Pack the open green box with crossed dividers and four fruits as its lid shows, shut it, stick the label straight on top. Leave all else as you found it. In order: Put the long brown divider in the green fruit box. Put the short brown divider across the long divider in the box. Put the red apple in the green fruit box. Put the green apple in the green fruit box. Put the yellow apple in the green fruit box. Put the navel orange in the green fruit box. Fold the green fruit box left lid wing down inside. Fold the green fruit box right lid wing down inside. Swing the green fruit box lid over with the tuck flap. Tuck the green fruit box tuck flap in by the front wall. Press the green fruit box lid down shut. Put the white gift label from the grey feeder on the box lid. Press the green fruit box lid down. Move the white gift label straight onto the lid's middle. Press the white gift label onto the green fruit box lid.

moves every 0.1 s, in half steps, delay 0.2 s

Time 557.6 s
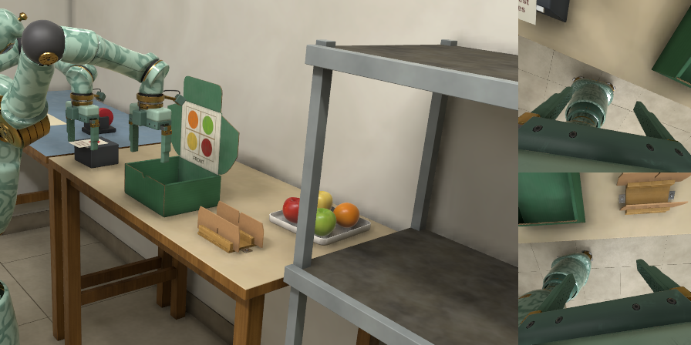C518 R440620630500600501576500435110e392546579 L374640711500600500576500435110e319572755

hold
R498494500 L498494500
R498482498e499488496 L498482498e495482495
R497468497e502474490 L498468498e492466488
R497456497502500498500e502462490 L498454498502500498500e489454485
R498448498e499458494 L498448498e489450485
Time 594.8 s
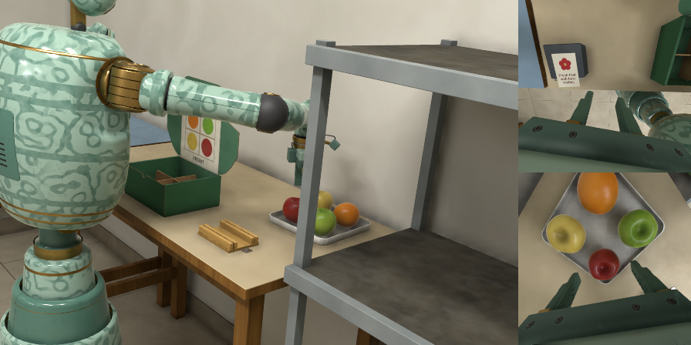C518 R543647664503600501512501401092e514579597 L381615742500600501547500412041e309569747

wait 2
R494514501
R491532503
R491546503
R493552503501500498495
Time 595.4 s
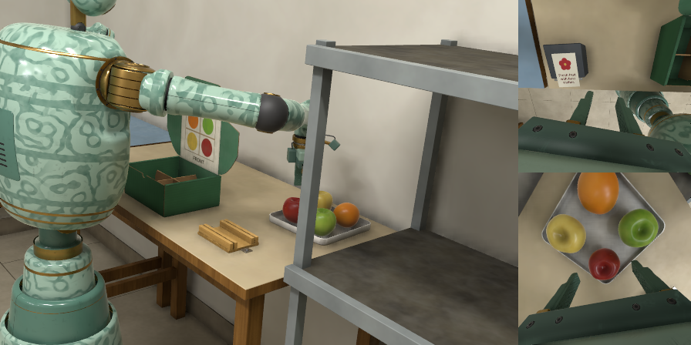C518 R543648664503600501512501401093e514579598 L381615742500600500547500412041e309569747

R496552499
R497546498500500500495
R498536499500500500495
R500524500
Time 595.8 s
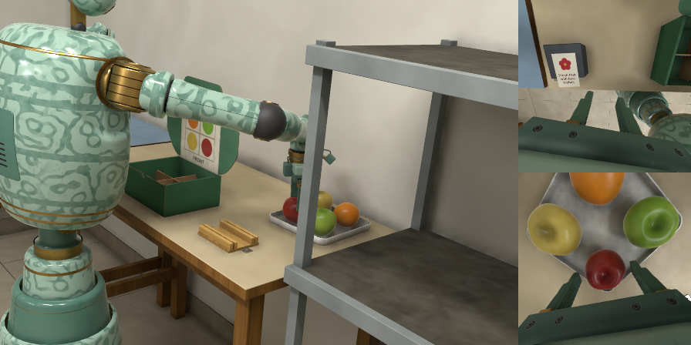C518 R542659665503600502512501401088e513585599 L381615742500600500547500412041e309569747

R500510500500500500494
hold
hold
R500498497500500500495
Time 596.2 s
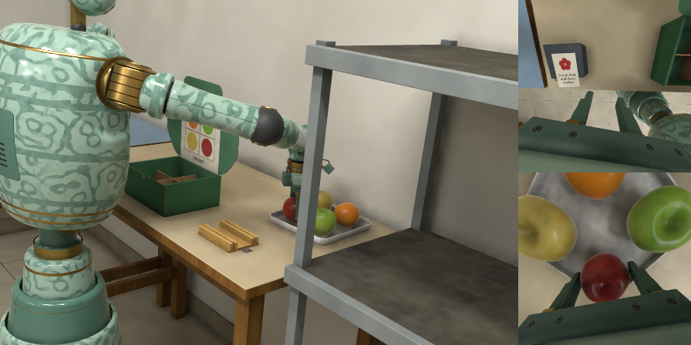C518 R542664665503600502512501401081e512588601 L381615742500600500547500412041e309569747

hold
R500500500500500500495
hold
R500500500501500498495
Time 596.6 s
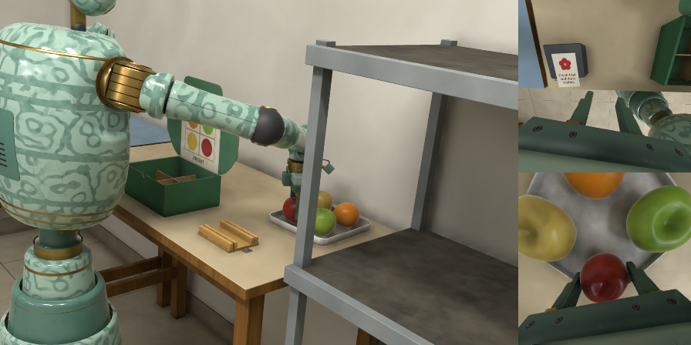C518 R542664665503600502512501401076e512588600 L381615742500600500547500412041e309569747

hold
R500500500500500500495
R500500500500500500504
hold
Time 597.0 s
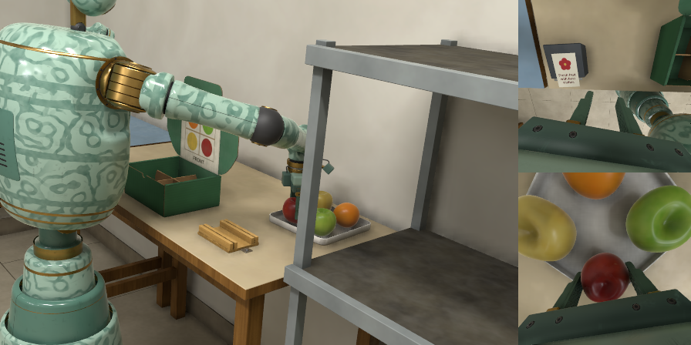C518 R542664665503600502512501401073e512588600 L381615742500600500547500412041e310569747

hold
R500478500
R499454502
R500428500
R496412499
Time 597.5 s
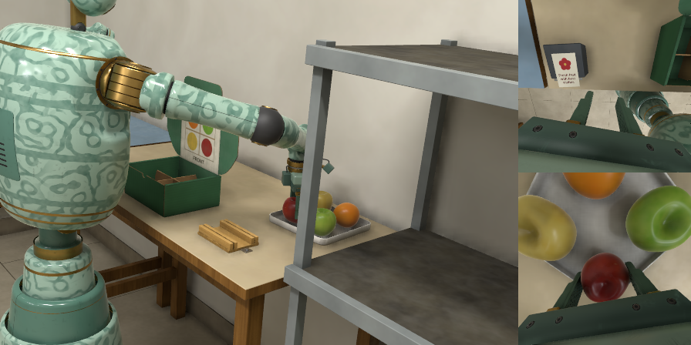C518 R541663665503600502512501401072e512587600 L381615742500600500547500412041e309569747

R482410495
R460422487
R431450476500502503500
R408476468
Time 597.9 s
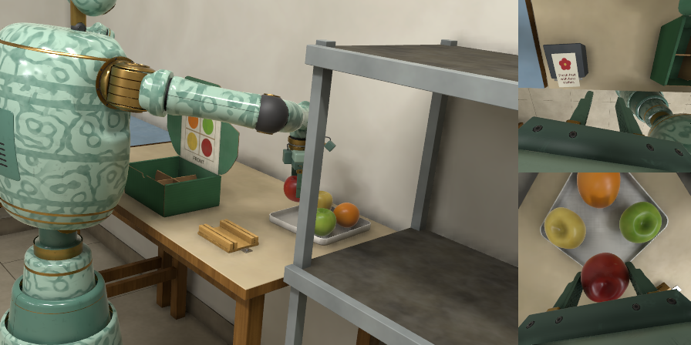C518 R541648665504600502512501401072e514578596 L381615742500600500547500412041e309569747

R399490464
R398494465498500503500
R396496467
R395498466
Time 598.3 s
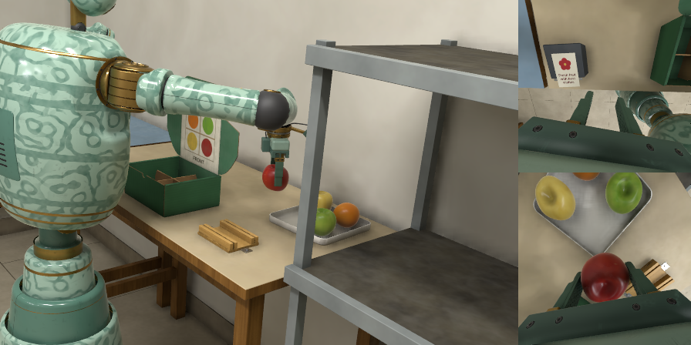C518 R522639658503600502511502401072e514575585 L381615742500600500547500412041e309569747

R394498470499502502500
R392498483
R397496511499504502500
R400496538499504502500
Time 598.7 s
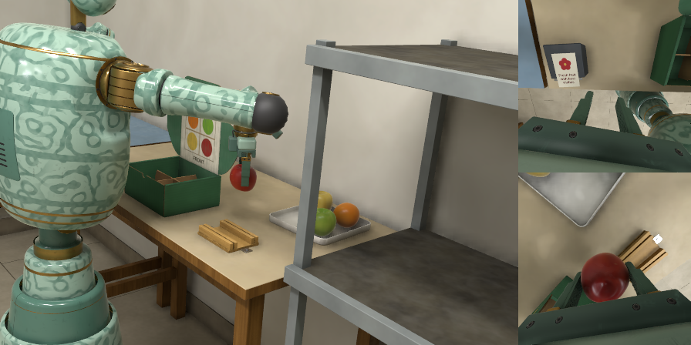C518 R499639651503600501511501401072e513576580 L381615742500600500547500412041e310569747

R403498552499504502500
R405498556500504500500
R407496557498504499500
R408496558
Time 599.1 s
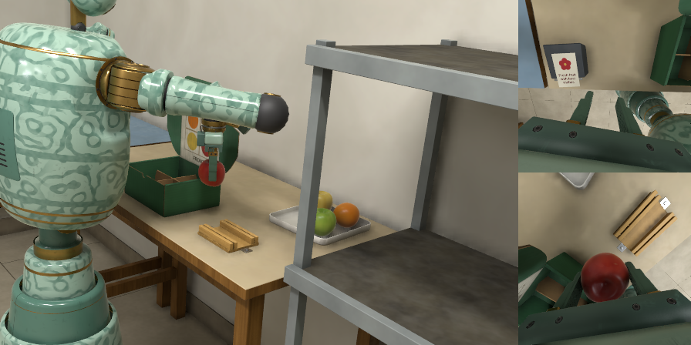C518 R478638658502600500508500400072e514579596 L381615742500600501547500412041e310569747

R410498556500504500500
R414498550500504500500
R435496538500502500500e464516573
R457496526
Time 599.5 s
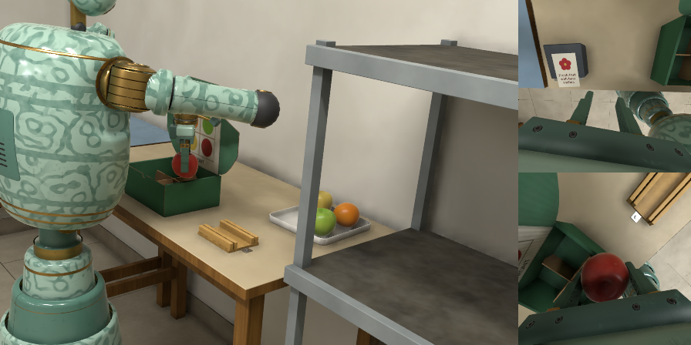C518 R458638670504600499505499400072e509582622 L381615742500600501547500412041e310569747

R479498512
R493498503
hold
hold
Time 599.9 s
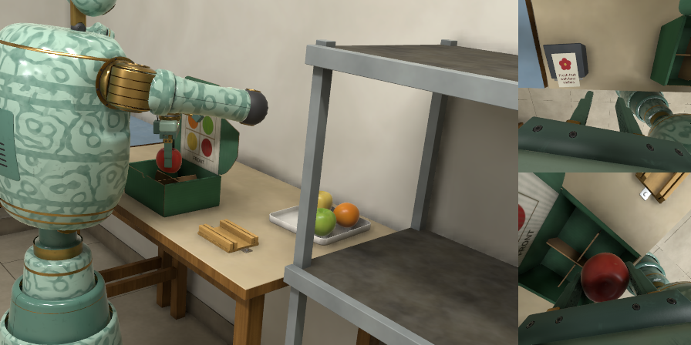C518 R448638677504600498504498400072e503584634 L381615742500600501547500412041e310569747

hold
R501514496
R503532492
R502548494
R501560496
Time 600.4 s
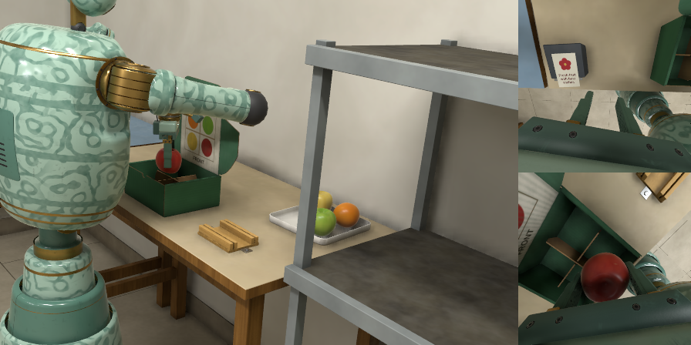C518 R447639676504600498504498400072e503585633 L381615742500600500547500412041e309569747

R498564499
R498562499
R500556497
R500548497
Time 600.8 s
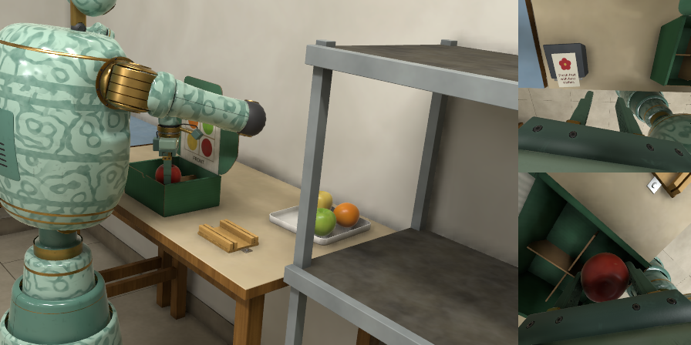C518 R448650676503600498504498400072e502592631 L381615742500600500547500412041e309569747

R500534500
R500522500
R498510499
hold
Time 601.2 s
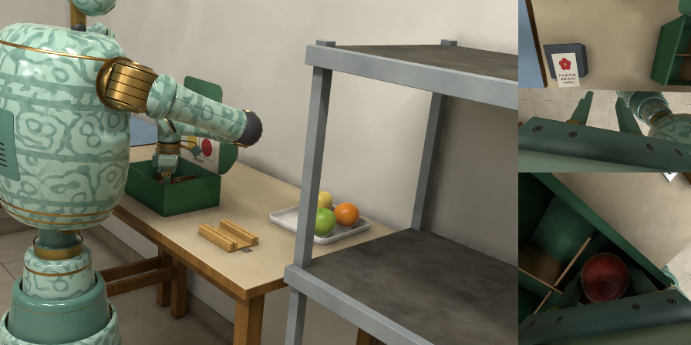C518 R448663676503600499504498400072e500598630 L381615742500600501547500412041e310569747

hold
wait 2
R501500498500500500510
R501500498500500500506e497506498
R500498500e498506499
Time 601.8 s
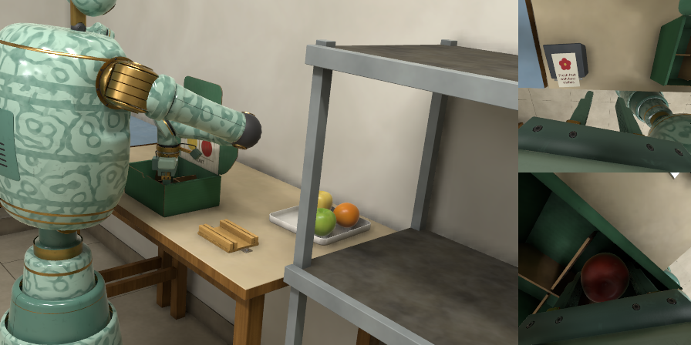C518 R448664676503600499504499400072e500598630 L381615742500600500547500412041e310569747

Re497502500
R500496500
R498478499
R500456500
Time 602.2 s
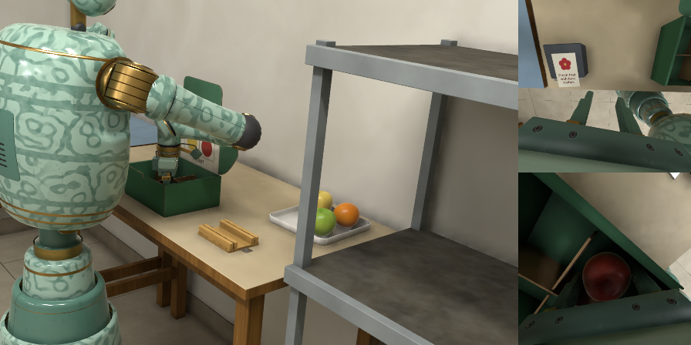C518 R448664676503600499504499400078e500599630 L381615742500600500547500412041e309569747

R500432500
R504416498
R520420489
R540438477
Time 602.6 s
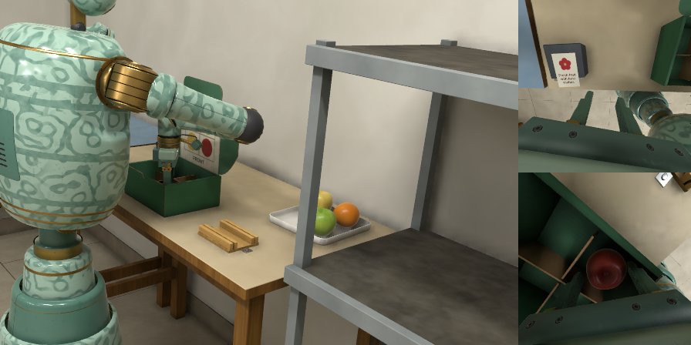C518 R448655676503600499504499400078e502594631 L381615742500600500547500412041e309569747

R566462461500498500500e540470428
R586482450502496501500e541482399
R593490448500494503500
R593490448
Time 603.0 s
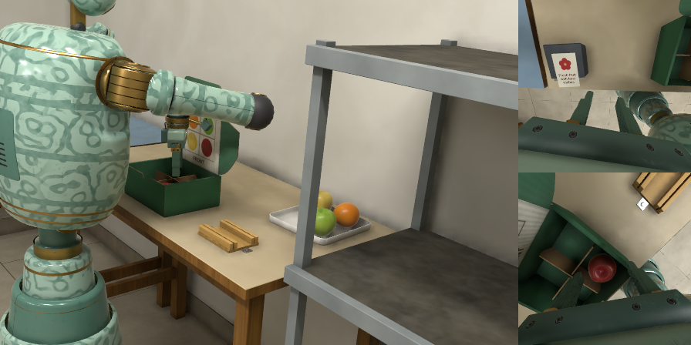C518 R456642671503600499504499400078e508584622 L381615742500600500547500412041e309569747

R593490447500496500500
R594492449503494500500
R599496457502496497500
R602502466502498494504
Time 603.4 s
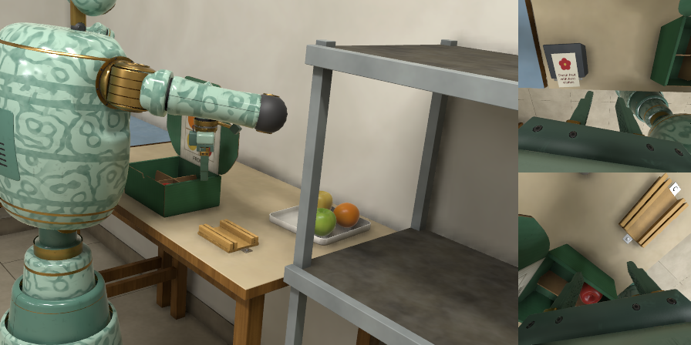C518 R477640659502600500508500400078e514579598 L381615742500600500547500412041e309569747

R605508478504498491500
R608512488506500487503
R611514492508500486500
R611514492508500486500
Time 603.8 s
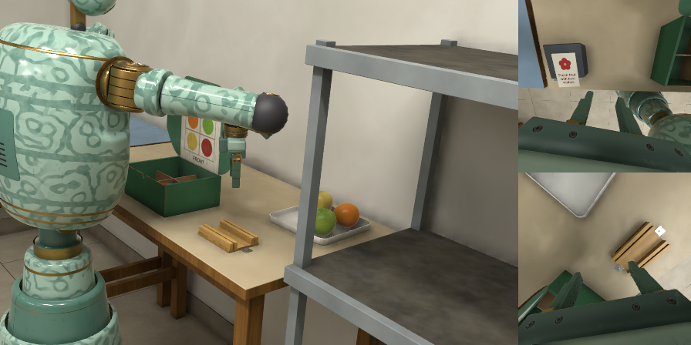C518 R499640651505600503511503401082e513576580 L381615742500600500547500412041e309569747

R608514492505500486500
R608514492505500486505
R609514493508500486500
R609514493508500486500
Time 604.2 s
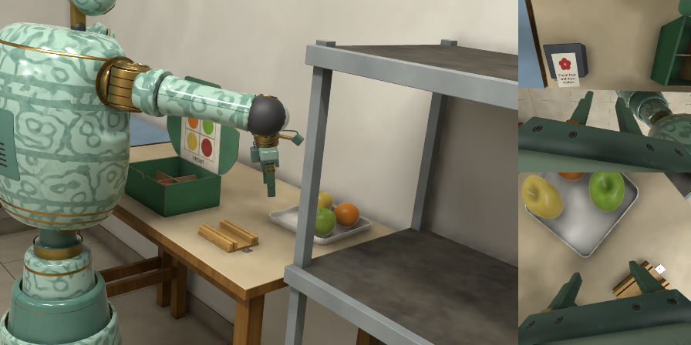C518 R520643649513599508511506401086e511576574 L381615742500600500547500412041e309569747

R605514493508500486500
R598512495508498486504
R577508498505500489500
R550506498503500492500
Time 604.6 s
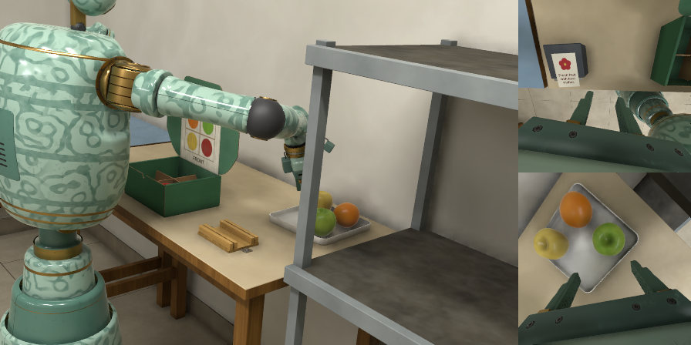C518 R544646647523597512512510401091e511577573 L381615742500600501547500412041e309569747

R523504502
R506500502
hold
hold
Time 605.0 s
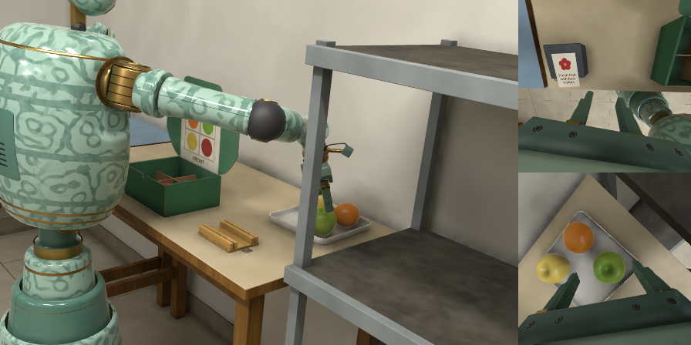C518 R559648646529594516514512402095e511578575 L381615742500600501547500412041e309569747

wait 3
R499500502
hold
R497498500
hold
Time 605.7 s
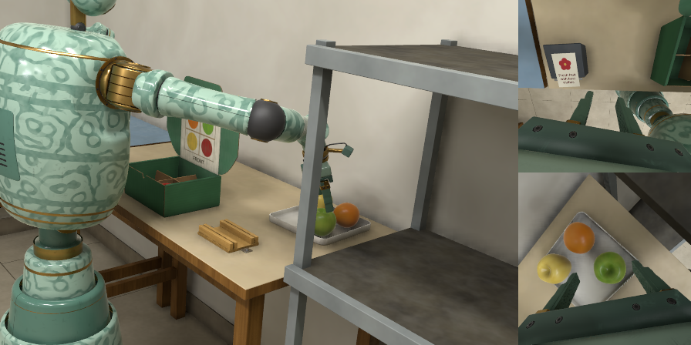C518 R559647647529594516514512402095e511579575 L381615742500600500547500412041e310569747

hold
R501514498
R504530498500500500497
R503542500
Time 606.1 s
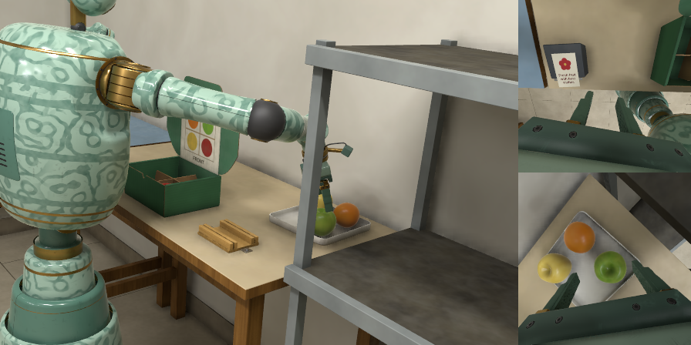C518 R559647647529594516514512402095e511578575 L381615742500600500547500412041e309569747

R500548500500500500497
R500548497
R500542497501500498495
R498532499
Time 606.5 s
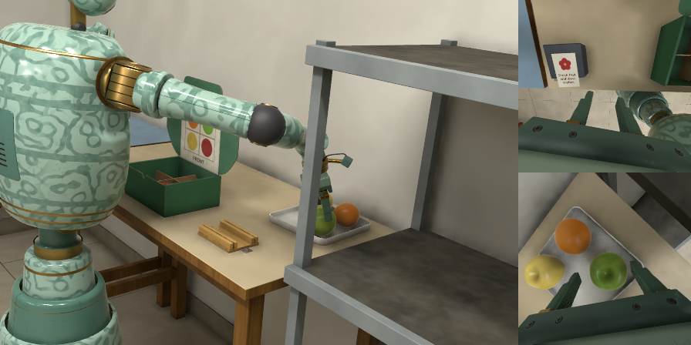C518 R560655647529594516514512402088e511582577 L381615742500600500547500412041e309569747

R498522499
R500510500
hold
hold
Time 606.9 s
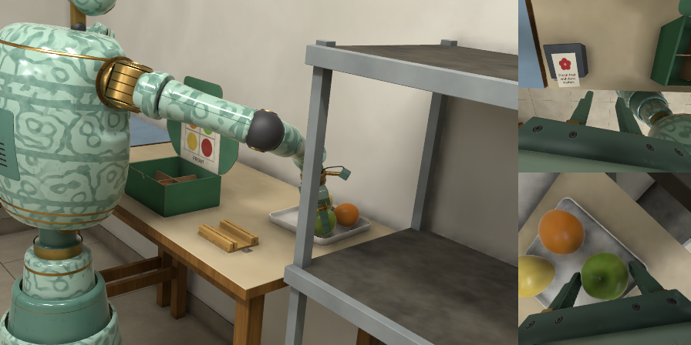C518 R560663647529594516514512402084e511585579 L381615742500600501547500412041e309569747

R498498499500498500495
hold
R500498500500500500495
hold
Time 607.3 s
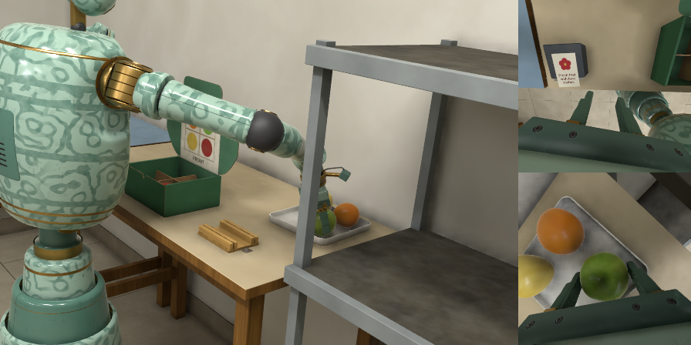C518 R560664647529594516514512402079e511585579 L381615742500600500547500412041e309569747

R500500500500500500495
hold
R500500500500500500495
R500500500500500500504
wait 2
R500478500
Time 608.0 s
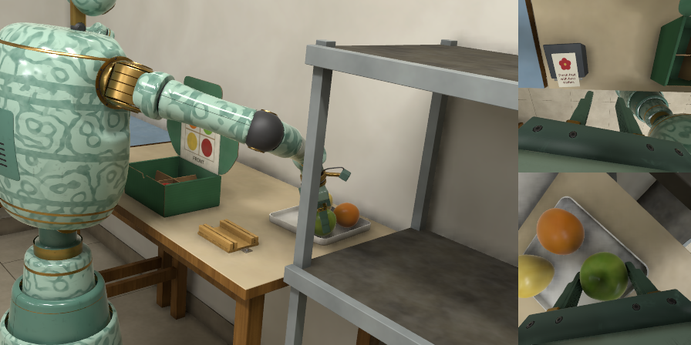C518 R560664647529594516514512402073e511585579 L381615742500600500547500412041e310569747

R500454500
R500428500
R496412499
R479408502499500502500
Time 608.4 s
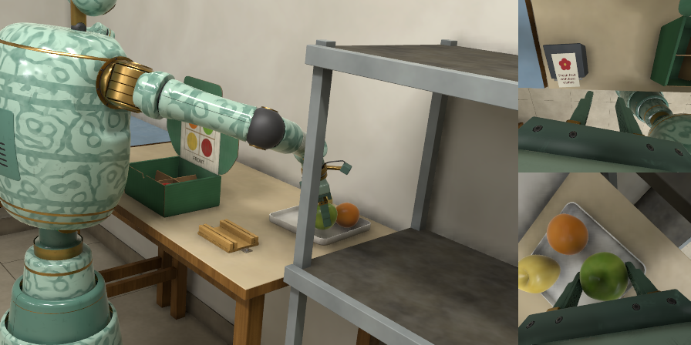C518 R560658646529594516514512402073e511583578 L381615742500600500547500412041e309569747

R458418505498500506500
R431440505496502509500
R405464507494502513500
R392478508494500513500
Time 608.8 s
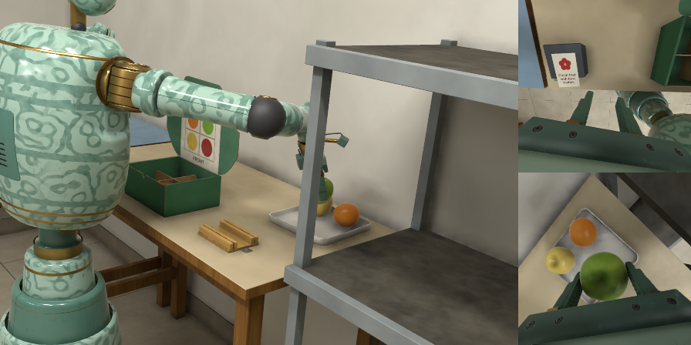C518 R553640647527595515514512402073e511576573 L381615742500600500547500412041e310569747

R388482510494500513500
R388484510492502514500
R388484510492502514500
R388482510492500514500
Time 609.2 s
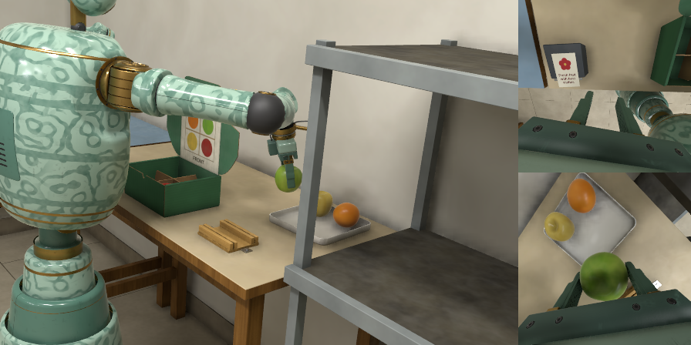C518 R533635649520597511513508401073e511574572 L381615742500600500547500412041e310569747

R387482509492500514500
R387484509492500514500
R389484513494500513500
R396490527500500507500
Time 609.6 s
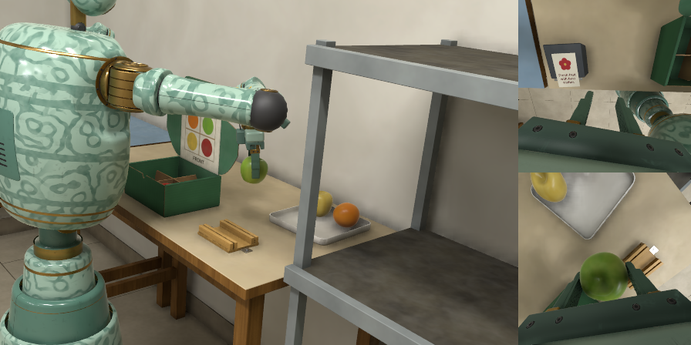C518 R506632651509600504511503401073e512573576 L381615742500600501547500412041e310569747

R404498547506498499500e508504579
R416508568510496490500
R430512583513496482500
R440516590514496480500
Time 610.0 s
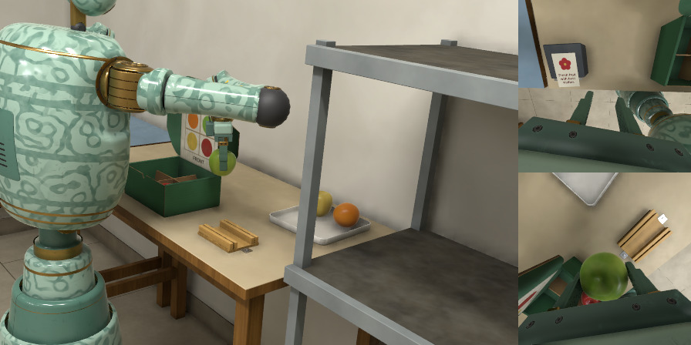C518 R485631659508600505512504401073e514574589 L381615742500600501547501412041e310569747

R446518592510496478500
R452518591506498477500
R458518588502500480500e449482623
R469514569500500483500e453472596
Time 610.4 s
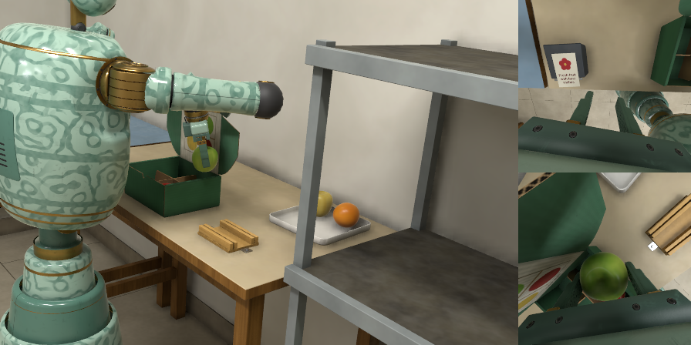C518 R472635678523596513516509402073e511575617 L381615742500600501547501412041e310569747

R478508546501498488500e464474563
R490502522e482484529
R498498506501500498500
R500498500
